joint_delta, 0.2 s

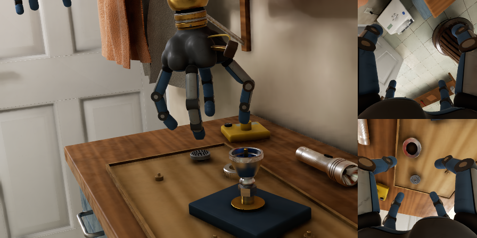R joints 21 95 -110 89 92 -67 -89, 734 -20 112, 8 2 -100, -92 40 -6, 121, tips 0 -76 179, 67 0 179, 0 65 179, -69 0 179. L joints -29 104 75 140 -107 -92 -7, 382 453 348, 7 -4 -100, 27 -96 5, 195, tips 0 110 179, 110 0 179, 0 -110 179, -110 0 179. Torso joints 390. Camera 519 -906 355, 18 95 -26, 98 -20 -7

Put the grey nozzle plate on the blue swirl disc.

R478492497475514494506481t500509500i488500500m500488500r512500500 L500500500500499500500500
